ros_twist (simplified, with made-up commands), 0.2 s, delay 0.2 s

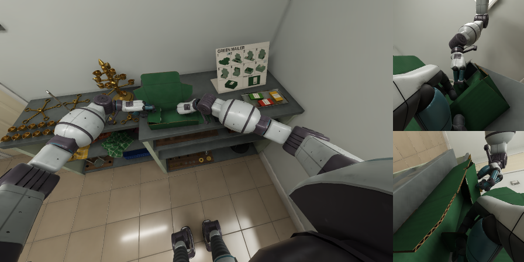R 760 -87 40, 68 -7 -73, 15 99 5, 0, tips 24 47 132, 28 66 135, 9 56 79. L 758 126 61, 16 -54 -82, 15 84 -52, 19, tips 24 -30 133, 25 -86 135, 8 -54 93. Base. Camera 144 -17 694, 54 -13 -83, -24 -97 0

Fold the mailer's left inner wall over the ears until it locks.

right_twist: {linear: {x: 0.018, y: -0.015, z: 0.021}, angular: {x: -0.01, y: 0.24, z: 0.00}}
right_gripper: {position: 0.000}
right_thumb: {thumb_x: -0.004, thumb_y: -0.019, thumb_z: 0.013}
right_index: {index_x: -0.003, index_y: 0.018, index_z: 0.012}
right_middle: {middle_x: 0.000, middle_y: 0.000, middle_z: 0.000}
left_twist: {linear: {x: 0.000, y: 0.000, z: 0.000}, angular: {x: 0.00, y: 0.00, z: 0.00}}
left_gripper: {position: 0.019}
left_thumb: {thumb_x: 0.000, thumb_y: 0.000, thumb_z: 0.000}
left_index: {index_x: 0.000, index_y: 0.000, index_z: 0.000}
left_middle: {middle_x: 0.000, middle_y: 0.000, middle_z: 0.000}
cmd_vel: {linear: {x: 0.000, y: 0.000}, angular: {z: 0.00}}
